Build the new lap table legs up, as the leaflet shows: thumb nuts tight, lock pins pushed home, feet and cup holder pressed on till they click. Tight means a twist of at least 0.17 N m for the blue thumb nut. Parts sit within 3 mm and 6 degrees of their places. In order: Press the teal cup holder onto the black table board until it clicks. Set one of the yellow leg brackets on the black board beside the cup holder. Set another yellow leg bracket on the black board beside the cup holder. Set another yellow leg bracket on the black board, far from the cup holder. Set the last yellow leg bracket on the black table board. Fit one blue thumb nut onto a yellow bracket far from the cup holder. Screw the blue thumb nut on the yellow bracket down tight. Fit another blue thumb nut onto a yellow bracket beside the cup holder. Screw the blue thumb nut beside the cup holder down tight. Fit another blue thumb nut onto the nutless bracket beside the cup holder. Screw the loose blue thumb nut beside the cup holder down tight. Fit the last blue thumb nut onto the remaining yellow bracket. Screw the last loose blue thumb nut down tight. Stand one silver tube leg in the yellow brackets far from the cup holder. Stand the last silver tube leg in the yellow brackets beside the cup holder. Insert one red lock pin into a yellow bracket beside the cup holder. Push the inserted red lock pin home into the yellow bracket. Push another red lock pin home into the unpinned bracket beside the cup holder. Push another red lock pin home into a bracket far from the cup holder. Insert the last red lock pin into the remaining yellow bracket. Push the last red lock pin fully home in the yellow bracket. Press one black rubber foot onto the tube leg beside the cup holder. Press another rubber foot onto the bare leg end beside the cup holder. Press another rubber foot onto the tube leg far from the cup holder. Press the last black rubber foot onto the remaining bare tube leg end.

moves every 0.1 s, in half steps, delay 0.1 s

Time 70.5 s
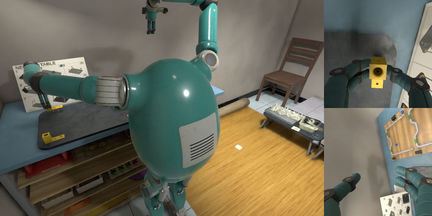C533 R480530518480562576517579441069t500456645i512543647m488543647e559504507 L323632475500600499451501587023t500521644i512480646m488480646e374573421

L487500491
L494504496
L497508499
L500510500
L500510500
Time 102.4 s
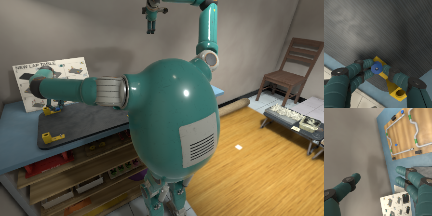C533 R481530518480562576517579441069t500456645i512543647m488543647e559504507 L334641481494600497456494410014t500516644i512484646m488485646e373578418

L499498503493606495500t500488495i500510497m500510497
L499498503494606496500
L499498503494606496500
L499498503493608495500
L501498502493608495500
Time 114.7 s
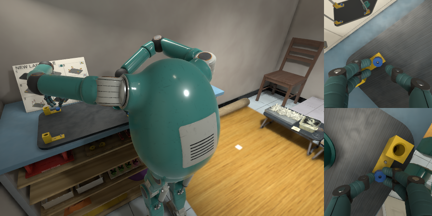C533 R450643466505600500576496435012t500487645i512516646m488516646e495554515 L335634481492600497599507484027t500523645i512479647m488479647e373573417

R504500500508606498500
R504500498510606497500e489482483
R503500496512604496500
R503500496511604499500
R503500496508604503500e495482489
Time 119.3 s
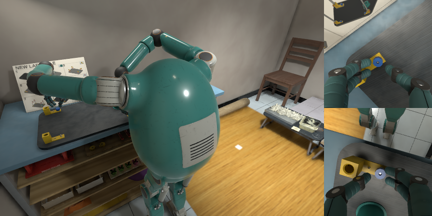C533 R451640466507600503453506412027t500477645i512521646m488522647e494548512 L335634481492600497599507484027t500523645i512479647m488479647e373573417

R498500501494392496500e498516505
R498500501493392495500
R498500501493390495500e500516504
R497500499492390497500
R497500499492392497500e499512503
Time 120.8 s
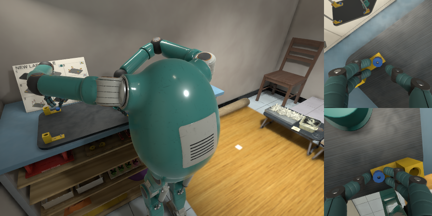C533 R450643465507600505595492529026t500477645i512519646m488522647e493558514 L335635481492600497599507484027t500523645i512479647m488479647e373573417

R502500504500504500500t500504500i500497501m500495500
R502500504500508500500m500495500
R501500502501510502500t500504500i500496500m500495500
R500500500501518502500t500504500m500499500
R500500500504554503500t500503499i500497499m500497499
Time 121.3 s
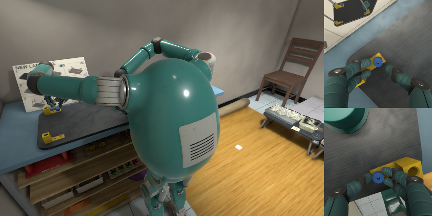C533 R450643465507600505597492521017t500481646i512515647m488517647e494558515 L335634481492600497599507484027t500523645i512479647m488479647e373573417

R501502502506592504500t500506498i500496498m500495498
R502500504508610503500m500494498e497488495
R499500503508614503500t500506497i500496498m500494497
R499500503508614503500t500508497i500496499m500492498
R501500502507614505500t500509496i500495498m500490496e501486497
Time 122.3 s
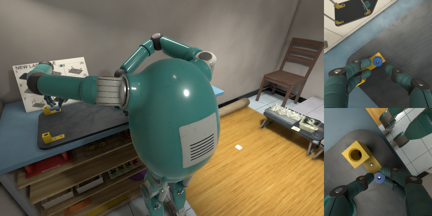C533 R451643466508600503474505404013t500484644i512512645m488516646e494552513 L335634481492600497599507484027t500523645i512479647m488479647e373573417

R500498500509614504500
R501498502508614503500e497476490
R501498502508612503500
R501498502509614504500
R500498500509614504500e496472482
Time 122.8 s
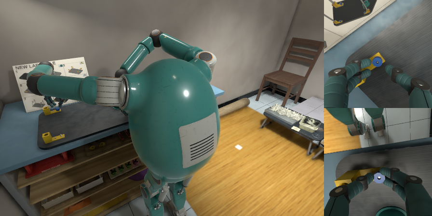C533 R451643466507600503403507477013t500484644i512511645m488517646e493546510 L335634481492600497598507484027t500523645i512479647m488479647e373573417

R501500497506614504500
R501498497506612504500e493474477
R501498497508614503500
R503498496508614503500e493470472
R503500496506614504500
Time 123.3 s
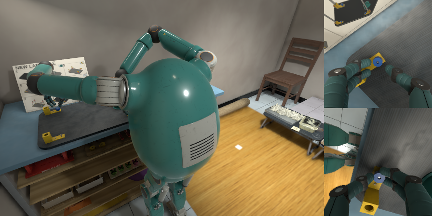C533 R450643465505600504434501575013t500484644i512512645m488517646e491539504 L334635481492600497599507484027t500523645i512479647m488479647e373573417

R503500496506612504500e491472469
R503498496505612502500
R503498496505614502500e489472461
R503500496508614503500
R502500495508606503500
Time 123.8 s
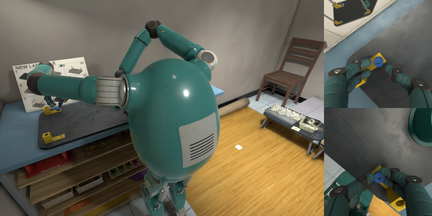C533 R450643466506600505533493594013t500484644i512512645m488517646e489531495 L334634481492600497599507484027t500523645i512479647m488479647e373573417

R502498495503566501500
R503498496500524500500
hold
Ri500494498m500487495
Rt500508497i500495498m500490496
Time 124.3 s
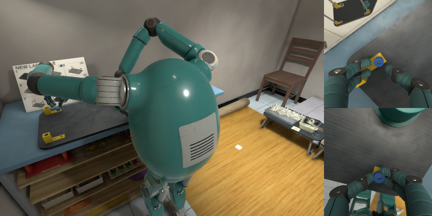C533 R450643466506600505560492580013t500484644i512512645m488517646e488529492 L335635481492600497599507484027t500523645i512479647m488479647e373573417

Rt500503499i500498500m500497499
R504496498t500499500i500501500m500501500
R504494498500492500500t500498500i500502500m500502500
R504494498499480498500t500497500i500504500m500504500
R504492498496444497500e506506517
R504492498494408496500e511512530
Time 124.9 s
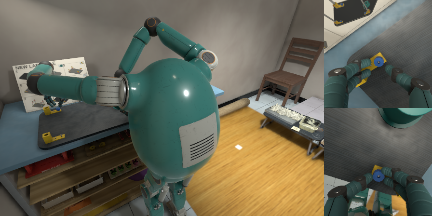C533 R451642465506600505542493590020t500481644i512515646m488520647e489530494 L335634481492600497599507484027t500523645i512479647m488479647e373573417

R503492501492392497500i500504500e512520538
R503492501492388497500t500499500i500504500e513524540
R503496501494388496500t500498501i500504501e509530536
R501500502494388496500i500503501
R501500502491388496500t500498501e507528528
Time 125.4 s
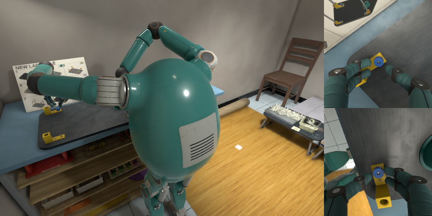C533 R451641465506600504443500582025t500479645i512520646m488521647e492537504 L335634481492600497599507484027t500523645i512479647m488479647e373573417

R501500502491388496500
R500500504494388496500i500501500
R500500504494388496500e505524520
R501500502494388496500
R501500502492388497500
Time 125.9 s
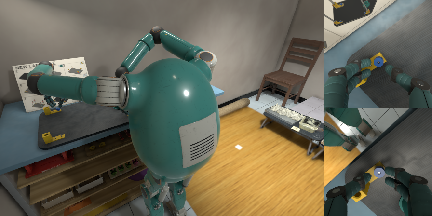C533 R452641466506600503400506501026t500478645i512521647m488521647e494543509 L335635481492600497599507484027t500523645i512479647m488479647e373573417

R499500503491388496500e504522513
R499500503493388495500
R498500501494386496500
R498502501492388497500e499518507
R496500502492388497500
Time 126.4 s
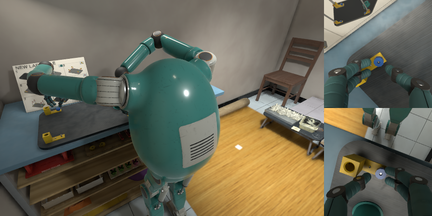C533 R451641466508600503461505408027t500478645i512521647m488521647e495550513 L335635481492600497599507484027t500523645i512479647m488479647e373573417

R498500501494388496500
R497500499494388496500e498514501
R497500499494388496500
R497500499494388496500
R499502498493388495500e499514503
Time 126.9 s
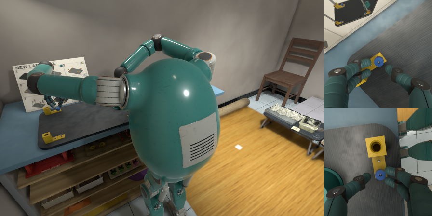C533 R451641466508600505562499421027t500478645i512521647m488521647e495555515 L335634481492600497599507484027t500523645i512479647m488479647e373573417

R499506498491388496500
R499510498492388497500e499514503
R499512498494388496500e498512501
R501510497494396496500e498512501
R502506499496436497500
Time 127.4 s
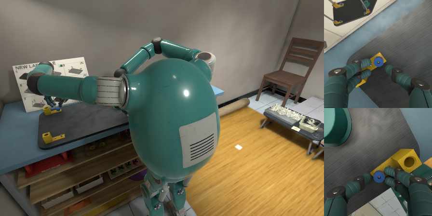C533 R450643466507600505600492504026t500478645i512519646m488521647e494558515 L335634481492600497599507484027t500523645i512479647m488479647e373573417

Ri500503501
R502502504500496500500i500504501
Ri500505501
hold
Rt500504500i500498501m500496500
R502500504500504500500t500505500i500497501m500495500
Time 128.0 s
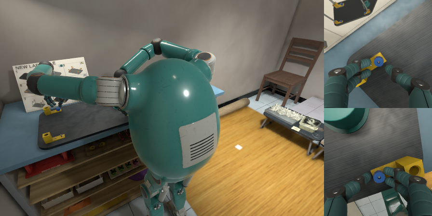C533 R450643465507600505597491524025t500478645i512519646m488521647e494559515 L335634481492600497599507484027t500523645i512479647m488479647e373573417

R502500504501508502500t500505500i500496500m500495500
R501500502501510502500t500502500i500499500m500498500
R500500500501518502500t500504499i500497499m500497499
R501500502503554501500t500508497i500495498m500494498
R501500502506592504500t500511496i500493497m500492497e502492499
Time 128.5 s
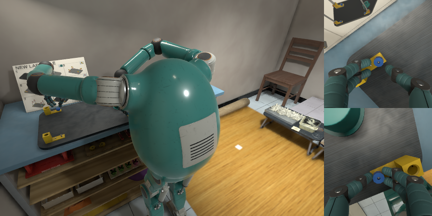C533 R450643466507600505599492510017t500482646i512515646m488517647e494559515 L335634481492600497599507484027t500523645i512479647m488479647e373573417

R501500502506608504500t500507497i500496498m500494498
R501500502506610504500m500492498e499488498
R501500502507612505500t500507497i500497499m500490497
R498500501509612504500t500508497i500495499m500489496
R498498501508612503500t500510497i500494499m500488496e499486494
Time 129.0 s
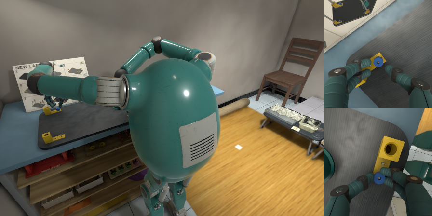C533 R451643466508600504560498420013t500485645i512512645m488518647e494556515 L335635481492600497598507484027t500523645i512479647m488479647e373573417

R499500503509612504500t500511496i500493498m500487495
R497500504509612504500t500512495i500492497m500486495
R497500504507612505500i500493497e500484496
R497500504507612505500
R497500504509614504500i500494498
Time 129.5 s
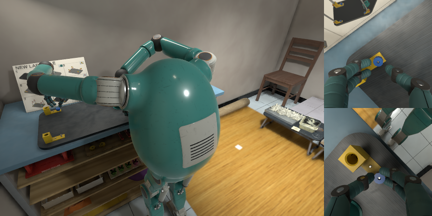C533 R452643466508600503461506408012t500485645i512510645m488517646e494552514 L335634481492600497599507484027t500523645i512479647m488479647e373573417

R499500503508612503500e497480490
R500498500508612503500
R501500502508612503500
R500500500508612503500e496478488
R502498499508612503500t500511495i500496499m500487496
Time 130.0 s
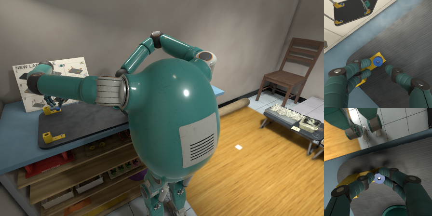C533 R451643465506600502401507490012t500485645i512510645m488517646e493547511 L334635481492600497599507484027t500523645i512479647m488479647e373573417

R502500499508612503500e494474483
R502500499508612503500
R504500498508614503500t500510496
R504500498508612503500e493472477
R505500497507610501500
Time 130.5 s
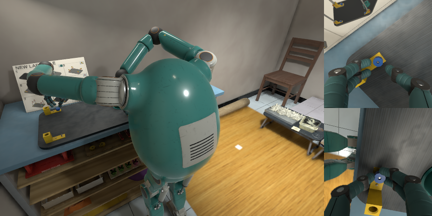C533 R451643465505600504443500582012t500485645i512510645m488518647e492541506 L334635481492600497599507484027t500523645i512479647m488479647e373573417

R504500498507612501500e493470472
R503500496506614504500t500509496
R503500496506612504500t500509497i500496499
R503500496505604502500
R503500496504566500500t500508497
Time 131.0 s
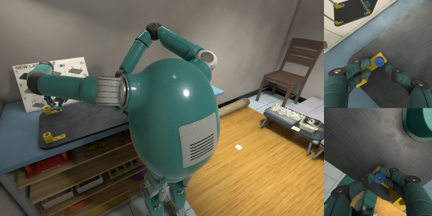C533 R450644466506600505543493590012t500485645i512511645m488518647e490534499 L335634481492600497599507484027t500523645i512479647m488479647e373573417

Ri500497499m500487496
Rt500507497m500490496
Ri500498499
Rt500505498m500493497
R504498496t500502500i500499500m500497500
R507496496t500499500i500501500m500501500
R505496497500494500500t500498500i500502500m500502500
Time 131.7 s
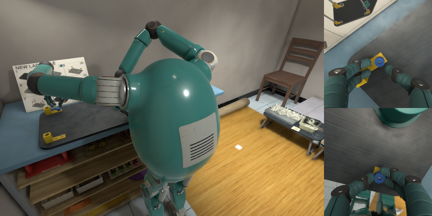C533 R451643466506600505560492580014t500484645i512511646m488519647e490533498 L335635481492600497599507484027t500523645i512479647m488479647e373573417

R505496497499482498500t500497500i500503500m500503500e503496501
R505492497496446497500t500496500i500505500m500504500
R506492499494408496500t500495500i500509501m500503500
R504492500492390497500i500509500m500501499e512520532
R503492501492390497500i500506501e511518526
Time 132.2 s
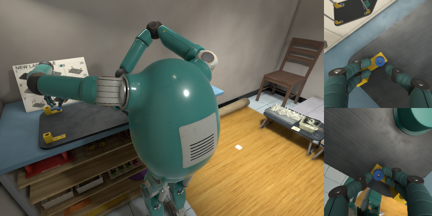C533 R452642465506600505514495599024t500479646i512518646m488522647e492536503 L335634481492600497599507484027t500523645i512479647m488479647e373573417

R501496502494390496500i500502500e508524525
R501498502494390496500
R502502504493390495500
R502500504494390496500e504524518
R501500502492390497500
